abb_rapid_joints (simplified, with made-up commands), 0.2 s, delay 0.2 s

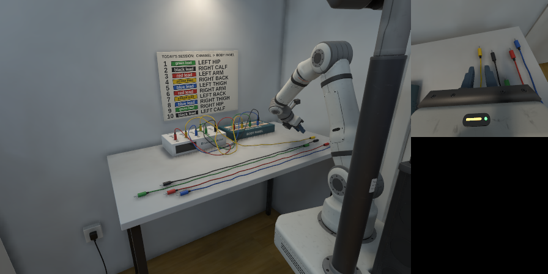R joints 2 19 112 -60 58 -61, 554 -178 66, 11 -74 -67, -99 -13 -1, 23. Torso joints 270. Base. Camera -399 573 427, 92 -22 -32, -24 -97 -4
MoveAbsJ [1.6,18.9,111.7,-60.0,58.0,-61.2], v10, fine, tool0;
g_MoveTo 23.5;
Set_torso [270.5];
Set_base [0.0,0.0,0.0];

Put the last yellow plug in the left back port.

MoveAbsJ [6.0,21.2,111.9,-65.1,54.7,-60.8], v150, fine, tool0;
